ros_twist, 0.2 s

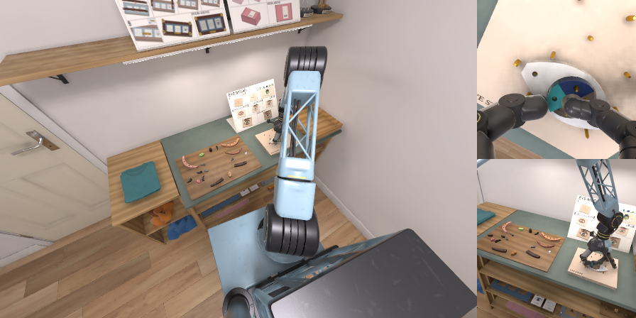R 657 -381 41, -7 3 -100, 63 -77 -7, 17, tips 0 -21 158, 30 110 169, 0 18 160, -30 117 164. Camera 9 177 904, 55 -21 -81, -36 -93 0

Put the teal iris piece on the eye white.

twist: {linear: {x: 0.003, y: 0.004, z: 0.020}, angular: {x: 0.00, y: 0.00, z: 0.00}}
gripper: {position: 0.017}
thumb: {thumb_x: 0.000, thumb_y: 0.000, thumb_z: 0.000}
index: {index_x: 0.000, index_y: 0.005, index_z: -0.005}
middle: {middle_x: 0.000, middle_y: 0.000, middle_z: 0.000}
ring: {ring_x: 0.000, ring_y: 0.000, ring_z: 0.000}
